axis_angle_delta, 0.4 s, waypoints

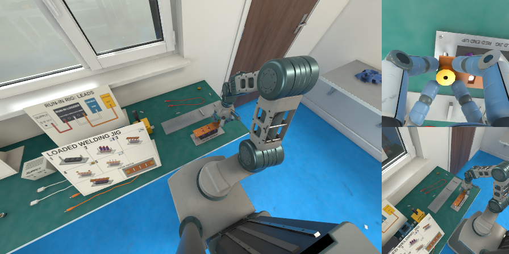R 365 -225 100, 0 0 -100, 56 83 0, 33, tips 0 -26 157, 26 0 157, 0 26 157, -26 0 157. Base. Head -23 57. Camera 3 136 766, 50 -21 -84, -39 -92 0

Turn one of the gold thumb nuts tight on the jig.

position: 0.1 0.0 0.0; rotation: 0.00 0.00 1.00 55.7; gripper: 2.6; thumb: 0.0 0.4 0.0; index: -0.5 0.0 0.0; middle: 0.0 -0.4 0.0; ring: 0.5 0.0 0.0
head: 0.0 -0.1
